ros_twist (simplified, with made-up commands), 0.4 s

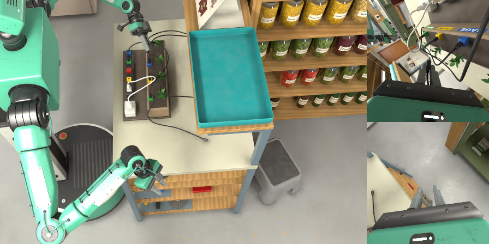R 484 -477 203, 38 -27 -89, -57 -82 1, 28. L 512 191 223, 26 -85 -45, 52 52 -68, 11. Base. Camera 512 -987 1649, 6 47 -88, 99 -15 -1

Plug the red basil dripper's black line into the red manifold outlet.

right_twist: {linear: {x: 0.000, y: 0.000, z: 0.000}, angular: {x: 0.00, y: 0.00, z: 0.00}}
right_gripper: {position: 0.028}
left_twist: {linear: {x: -0.166, y: 0.035, z: -0.098}, angular: {x: 0.68, y: -1.00, z: -0.45}}
left_gripper: {position: 0.000}
cmd_vel: {linear: {x: 0.000, y: 0.000}, angular: {z: 0.000}}
